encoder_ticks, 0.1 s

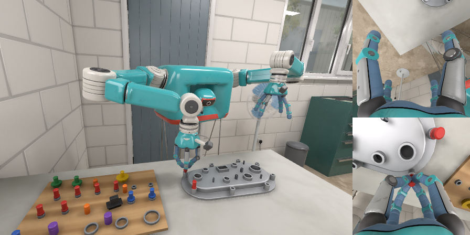R joints 65 72 -70 120 -96 81 8, 386 -292 936, 0 0 -100, -58 -81 0, 6, tips 0 -8 123, 10 0 122, 0 11 123, -9 0 123. L joints 89 46 -63 106 -80 99 -11, 412 122 1093, 0 0 -100, 0 -100 0, 126, tips 0 73 123, 73 0 123, 0 -73 123, -73 0 123. Torso joints 478. Base. Camera 812 -593 1253, -83 49 -27, 50 86 4
2785,2863,1251,3417,958,2967,2139,6,0,-8,123,10,0,122,0,11,123,-9,0,123,3063,2570,1334,3250,1132,3174,1926,126,0,73,123,73,0,123,0,-73,123,-73,0,123,478,0,0,2048

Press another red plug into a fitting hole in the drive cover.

2774,2855,1242,3409,948,2962,2136,0,0,10,111,-15,1,103,-1,-17,103,19,1,102,3063,2568,1334,3246,1132,3175,1925,126,0,73,123,73,0,123,0,-73,123,-73,0,123,478,0,0,2048
